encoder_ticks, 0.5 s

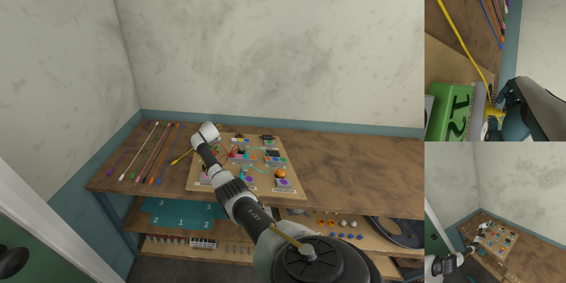R joints 47 24 51 -13 -44 -24, 656 -577 35, 9 -74 -67, 100 9 4, 16, tips 16 25 106, 17 69 107, 7 44 71, -10 39 62, -22 40 56. Torso joints 308. Base. Head -41 34. Camera 92 -63 561, 59 -54 -60, -65 -76 4
2586,2316,2632,1897,1544,1770,16,16,25,106,17,69,107,7,44,71,-10,39,62,-22,40,56,308,0,0,2048,1584,2431

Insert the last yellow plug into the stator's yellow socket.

2596,2308,2783,1916,1388,1726,26,16,19,107,16,76,107,7,44,75,-10,41,66,-21,39,60,309,0,0,2048,1584,2431
